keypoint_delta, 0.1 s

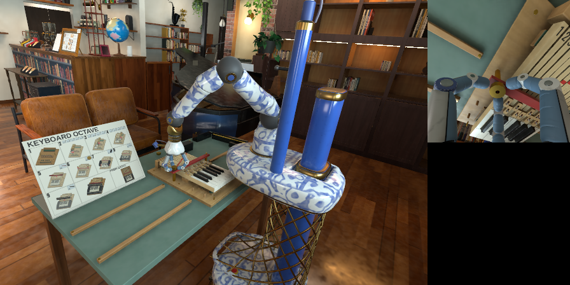R -145 571 1015, 0 100 1, 58 -1 81, 31, tips 0 -26 132, 20 11 132, -20 11 132. Base. Camera 650, 3 38 92, 100 -8 0

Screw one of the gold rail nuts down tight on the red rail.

R499500499525501486477500515t500500500i502502500m497503500 B500500500
